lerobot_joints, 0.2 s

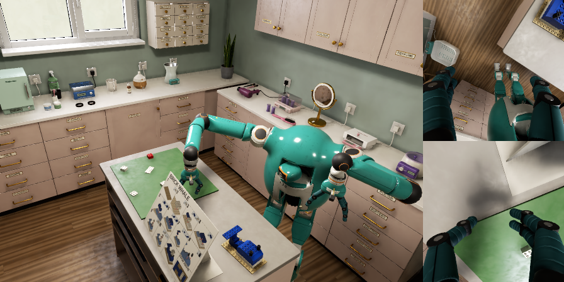R joints 60 96 -49 103 97 -84 75, 420 -454 97, 1 -2 -100, 63 -77 2, 57, tips 0 -38 145, 12 36 147, -12 36 146. L joints 99 66 -50 111 -70 110 -18, 399 183 266, 0 -1 -100, 0 -100 1, 126, tips 0 75 145, 12 -74 147, -12 -74 147. Torso joints 466. Base. Camera 1460 160 1105, -78 -38 -50, -46 89 5
{"right_j1.pos": 60.4, "right_j2.pos": 95.9, "right_j3.pos": -49.4, "right_j4.pos": 102.7, "right_j5.pos": 96.7, "right_j6.pos": -84.2, "right_j7.pos": 75.1, "right_grip.pos": 45, "right_thumb_x.pos": 0.0, "right_thumb_y.pos": -37.7, "right_thumb_z.pos": 145.1, "right_index_x.pos": 11.5, "right_index_y.pos": 36.0, "right_index_z.pos": 146.5, "right_middle_x.pos": -11.5, "right_middle_y.pos": 35.9, "right_middle_z.pos": 146.3, "left_j1.pos": 99.1, "left_j2.pos": 66.4, "left_j3.pos": -50.0, "left_j4.pos": 110.8, "left_j5.pos": -70.2, "left_j6.pos": 109.6, "left_j7.pos": -18.1, "left_grip.pos": 100, "left_thumb_x.pos": 0.0, "left_thumb_y.pos": 75.1, "left_thumb_z.pos": 145.4, "left_index_x.pos": 11.5, "left_index_y.pos": -74.0, "left_index_z.pos": 146.6, "left_middle_x.pos": -11.5, "left_middle_y.pos": -74.0, "left_middle_z.pos": 146.6, "t1.pos": 466.4, "forward.pos": 0.0, "left.pos": 0.0, "turn_left.pos": 0.0}

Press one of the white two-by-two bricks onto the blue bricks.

{"right_j1.pos": 55.5, "right_j2.pos": 101.7, "right_j3.pos": -50.1, "right_j4.pos": 98.6, "right_j5.pos": 99.5, "right_j6.pos": -79.9, "right_j7.pos": 81.3, "right_grip.pos": 45, "right_thumb_x.pos": 0.0, "right_thumb_y.pos": -38.5, "right_thumb_z.pos": 144.8, "right_index_x.pos": 11.5, "right_index_y.pos": 36.6, "right_index_z.pos": 146.2, "right_middle_x.pos": -11.5, "right_middle_y.pos": 36.5, "right_middle_z.pos": 146.8, "left_j1.pos": 99.1, "left_j2.pos": 66.4, "left_j3.pos": -50.0, "left_j4.pos": 110.7, "left_j5.pos": -70.2, "left_j6.pos": 109.7, "left_j7.pos": -18.1, "left_grip.pos": 100, "left_thumb_x.pos": 0.0, "left_thumb_y.pos": 75.1, "left_thumb_z.pos": 145.4, "left_index_x.pos": 11.5, "left_index_y.pos": -74.0, "left_index_z.pos": 146.6, "left_middle_x.pos": -11.5, "left_middle_y.pos": -74.0, "left_middle_z.pos": 146.6, "t1.pos": 466.5, "forward.pos": 0.0, "left.pos": 0.0, "turn_left.pos": 0.0}
